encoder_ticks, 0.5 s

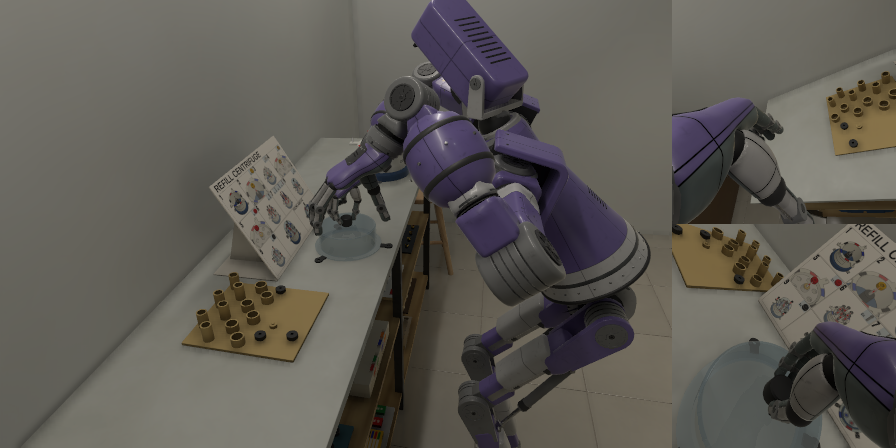R joints -37 134 53 122 59 -38 57, 495 -94 87, 0 0 -100, 82 57 0, 26, tips 14 25 124, 23 67 125, 5 66 125, -10 41 59. L joints 138 97 -56 129 90 -108 49, 330 400 340, 0 0 -100, -92 -39 0, 96, tips 15 12 123, 21 -106 124, 4 -106 125, -13 -107 122. Torso joints 368. Base. Camera 105 1153 731, 29 -85 -45, -96 -28 -7
1629,3572,2653,3431,2721,1612,2697,26,14,25,124,23,67,125,5,66,125,-10,41,59,3615,3153,1411,3514,3075,814,2608,96,15,12,123,21,-106,124,4,-106,125,-13,-107,122,368,0,0,2048

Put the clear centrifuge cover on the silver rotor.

1765,3427,2625,3459,2873,1552,2569,11,17,46,118,22,55,122,5,55,121,-10,42,57,3616,3152,1412,3513,3076,813,2608,96,15,12,123,21,-106,124,4,-106,125,-13,-107,122,368,0,0,2048
